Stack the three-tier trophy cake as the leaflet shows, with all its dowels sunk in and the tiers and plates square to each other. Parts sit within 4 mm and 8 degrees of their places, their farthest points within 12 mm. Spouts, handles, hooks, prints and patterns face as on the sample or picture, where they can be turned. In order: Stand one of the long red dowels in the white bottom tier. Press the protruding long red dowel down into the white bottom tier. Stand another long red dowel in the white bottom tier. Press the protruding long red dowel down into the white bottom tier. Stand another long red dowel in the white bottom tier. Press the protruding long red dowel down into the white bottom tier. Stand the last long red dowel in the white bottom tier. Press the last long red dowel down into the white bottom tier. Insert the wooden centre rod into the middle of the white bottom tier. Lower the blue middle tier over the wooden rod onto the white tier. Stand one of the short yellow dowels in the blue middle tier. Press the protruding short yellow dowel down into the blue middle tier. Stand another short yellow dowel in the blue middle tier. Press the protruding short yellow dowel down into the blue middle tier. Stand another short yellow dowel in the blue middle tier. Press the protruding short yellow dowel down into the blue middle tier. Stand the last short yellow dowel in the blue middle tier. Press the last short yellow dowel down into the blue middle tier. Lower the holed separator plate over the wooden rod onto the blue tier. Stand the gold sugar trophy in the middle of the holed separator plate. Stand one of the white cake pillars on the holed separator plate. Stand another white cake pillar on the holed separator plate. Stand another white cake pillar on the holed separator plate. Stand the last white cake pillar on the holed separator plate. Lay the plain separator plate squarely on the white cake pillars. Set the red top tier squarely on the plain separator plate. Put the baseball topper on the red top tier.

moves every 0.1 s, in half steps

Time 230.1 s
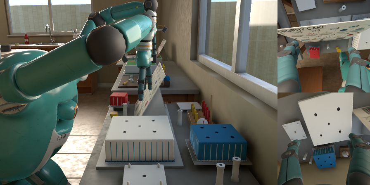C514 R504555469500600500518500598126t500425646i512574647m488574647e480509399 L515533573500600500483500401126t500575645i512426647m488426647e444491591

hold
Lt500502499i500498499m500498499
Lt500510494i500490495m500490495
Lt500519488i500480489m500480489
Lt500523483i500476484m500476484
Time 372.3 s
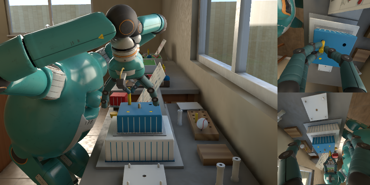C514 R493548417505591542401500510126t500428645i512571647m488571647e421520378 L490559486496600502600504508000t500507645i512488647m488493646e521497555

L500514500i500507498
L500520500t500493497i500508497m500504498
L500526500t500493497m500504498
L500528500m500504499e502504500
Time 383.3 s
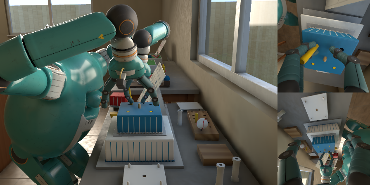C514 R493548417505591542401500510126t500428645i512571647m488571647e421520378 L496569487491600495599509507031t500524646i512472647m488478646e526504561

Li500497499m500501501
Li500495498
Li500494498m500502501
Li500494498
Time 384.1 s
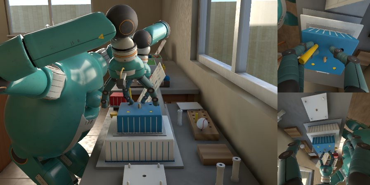C514 R493548417505591542401500510126t500428645i512571647m488571647e421520378 L496569487491600496599509507034t500524646i512467646m488479647e526504561

hold
hold
L498494500
L496490500
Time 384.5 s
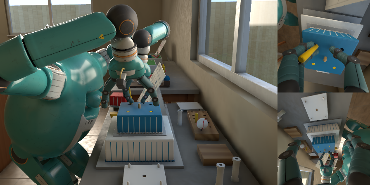C514 R493548417505591542401500510126t500428645i512571647m488571647e421520378 L496569487491600496599509507033t500524646i512467646m488479647e526504561

L492494501
L488500501
hold
hold
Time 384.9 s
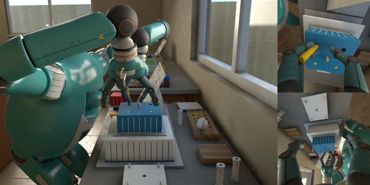C514 R493548417505591542401500510126t500428645i512571647m488571647e421520378 L494568487492600496599509508033t500524646i512467646m488479647e525503560

hold
Lt500481498i500500501m500499500
Lt500477494i500504500m500498500
Lt500477493i500508500
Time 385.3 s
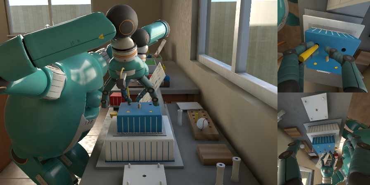C514 R493548417505591542401500510126t500428645i512571647m488571647e421520378 L494568487492600496599509507016t500507643i512467647m488480646e525503560

Lt500485493i500511499m500497500
Li500512498
Li500511498m500495501
Li500507498m500493502
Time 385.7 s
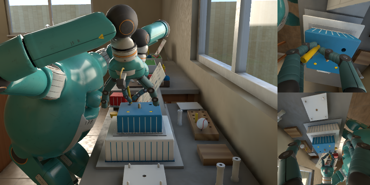C514 R493548417505591542401500510126t500428645i512571647m488571647e421520378 L494568487492600496599509507001t500496637i512476646m488480646e526503560

hold
hold
L500500500504500502500
L500502498507500507500
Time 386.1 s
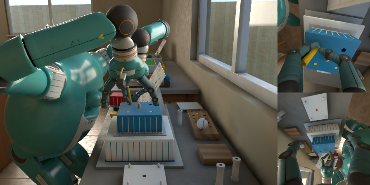C514 R493548417505591542401500510126t500428645i512571647m488571647e421520378 L494568487490599497599510508002t500496637i512480645m488473648e526503560

L502504496510500513500i500487502m500507498
L502504496512500516500i500478503m500513496
L502504498508500513500i500478503m500517495
L502504500505500507500i500478501m500516494
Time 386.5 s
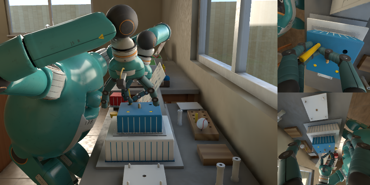C514 R493548417505591542401500510126t500428645i512571647m488571647e421520378 L495569487480598504598519509005t500496637i512460648m488486644e527507557

L500502500504500502500i500499500m500502500
Li500510499m500493502
Li500515499m500491503
Lm500493502
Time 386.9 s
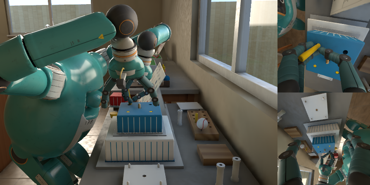C514 R493548417505591542401500510126t500428645i512571647m488571647e421520378 L494569487480598506598519509004t500496637i512467647m488482646e527507556

hold
Li500503500
L500498500i500504499m500497501
L500494500i500506499m500495502
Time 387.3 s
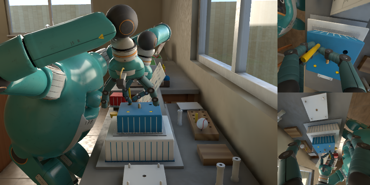C514 R493548417505591542401500510126t500428645i512571647m488571647e421520378 L494569487480598506598519509004t500496637i512470647m488480646e527507556

L500490500i500506499m500494502
L500488498
L500488498
L498490500i500499500m500500499
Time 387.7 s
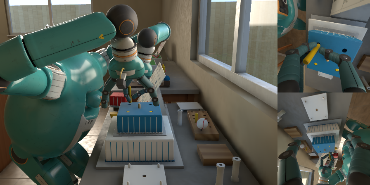C514 R493548417505591542401500510126t500428645i512571647m488571647e421520378 L494567487480598506598519509004t500496637i512474646m488475648e526506556

L498492500
hold
L500498500
hold
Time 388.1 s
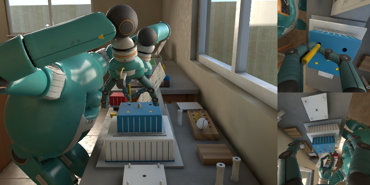C514 R493548417505591542401500510126t500428645i512571647m488571647e421520378 L494566487480598506598519509004t500496637i512473646m488477647e526505556

hold
L500506500498500502500
L498514502496500503500
L498516502496500503500
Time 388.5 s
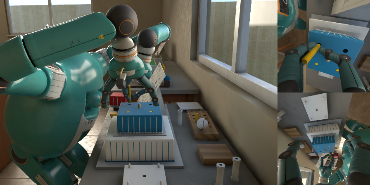C514 R493548417505591542401500510126t500428645i512571647m488571647e421520378 L494568487479598504597521509004t500496637i512472646m488477647e527507557

L496514500496500503500
hold
hold
L500500500
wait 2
L502502500498500502500
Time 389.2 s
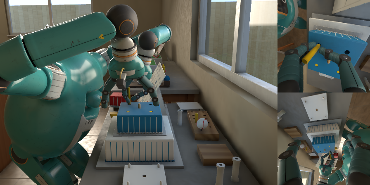C514 R493548417505591542401500510126t500428645i512571647m488571647e421520378 L493569487477597502597522508004t500496637i512472646m488477647e527508558

L502504500496500502500
L502506500496500502500
L500508500
L500510500498500502500
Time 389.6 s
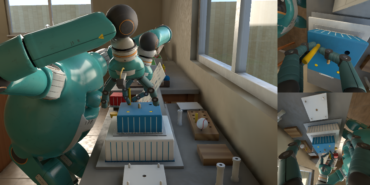C514 R493548417505591542401500510126t500428645i512571647m488571647e421520378 L494570487476597500597524508004t500496637i512472646m488477647e528509560

L500510500
Li500497501m500504500
Li500496501m500507499
Li500495501m500509499
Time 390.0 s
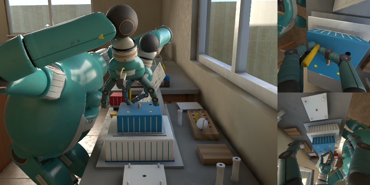C514 R493548417505591542401500510126t500428645i512571647m488571647e421520378 L494571487476597499597524507004t500496637i512470647m488478647e529510560

Li500499500m500508498
Li500501500m500503500
L500496500m500497500
L500494500i500502500m500495501
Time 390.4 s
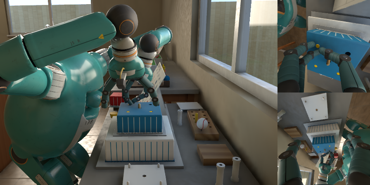C514 R493548417505591542401500510126t500428645i512571647m488571647e421520378 L494571487476597499597524507002t500496637i512469647m488484646e529510560

L500492500m500495501
L500494500
hold
Lm500499500
hold
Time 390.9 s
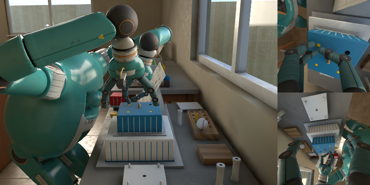C514 R493548417505591542401500510126t500428645i512571647m488571647e421520378 L494570487476597499597524507004t500496637i512470647m488479647e528509560

hold
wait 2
L500488500t500514506i500509500m500501500
L496474500498500498500t500529509i500507500m500498500
L478466497499500492500t500526507
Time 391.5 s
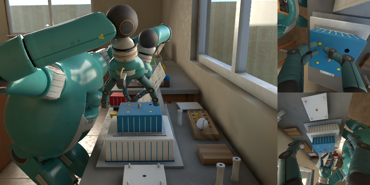C514 R493548417505591542401500510126t500428645i512571647m488571647e421520378 L493567487477597498597523507019t500513644i512476647m488479647e528508560

L458468497499500488500t500517503e476454483
L448486498500500484500
L452506498500500484500
L470516498501500490500
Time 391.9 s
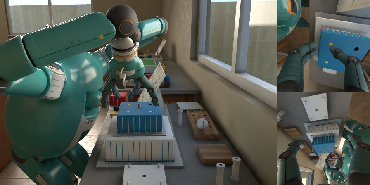C514 R493548417505591542401500510126t500428645i512571647m488571647e421520378 L483565486488599498599512507030t500524645i512477647m488477647e523499556

L490518499
L498512500
L500506500
hold
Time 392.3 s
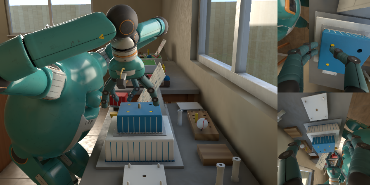C514 R493548417505591542401500510126t500428645i512571647m488571647e421520378 L482567486489599499599512507030t500524645i512477647m488477647e523500554

hold
L500506500
L500512500
L500514500
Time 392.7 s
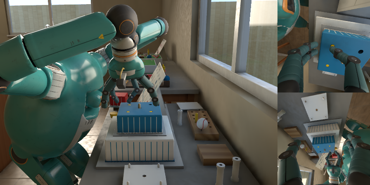C514 R493548417505591542401500510126t500428645i512571647m488571647e421520378 L482569486488599499599512507030t500524645i512477647m488477647e523500554

L500514500
L500514500
L502512500
hold
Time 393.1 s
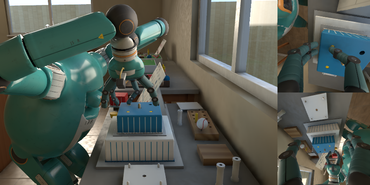C514 R493548417505591542401501510126t500428645i512571647m488571647e421520378 L483570486489599498599511507027t500522644i512477647m488477647e523501553

L500510502t500503502
Lt500504502
hold
L500508500t500505503
L500496500
L500478500t500506503
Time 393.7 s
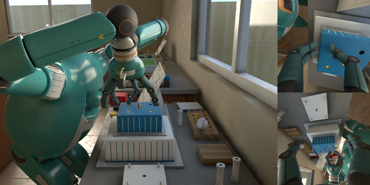C514 R493549417505591542401500510126t500428645i512571647m488571647e421520378 L483570486489599499599511507029t500524646i512477647m488477647e523501553

L504454500
L514438498t500499499
L546446487
L579462479500500498500
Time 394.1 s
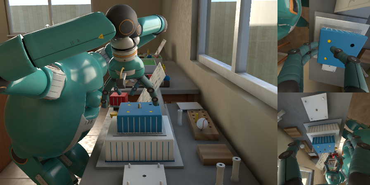C514 R493548417505591542401501510126t500428645i512571647m488571647e421520378 L487559485489599499599511507031t500525646i512477647m488477647e522498556

L599482482t500499499
L604496488500500496500
L604502507
L602504526498500496500
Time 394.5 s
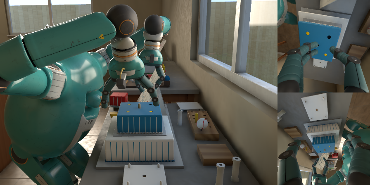C514 R493548417505591542401500510126t500428645i512571647m488571647e421520378 L509556483490600499599510507030t500524645i512477647m488477647e525502558

L595516544499498494500e512516550
L588530553501498494500e510516550
L578542556500500496500
L574552557500500496500
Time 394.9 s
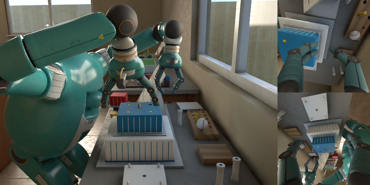C514 R493548417505591542401501510126t500428645i512571647m488571647e421521378 L529562493494600499599506508030t500524645i512477647m488477647e528507569

L569558559500500496500
L569558559500500496500
L569558559501500494500
L571558559
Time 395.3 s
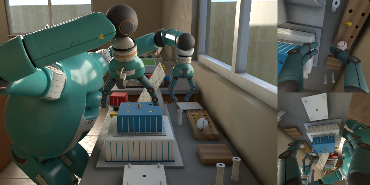C514 R493548417505591542401501510126t500428645i512571647m488571647e421520378 L545575506497600499600503508030t500524645i512477647m488477647e530515580

L569556559500498496500
L567554559500498496500
L560548552500500496500
L551542542500500496500
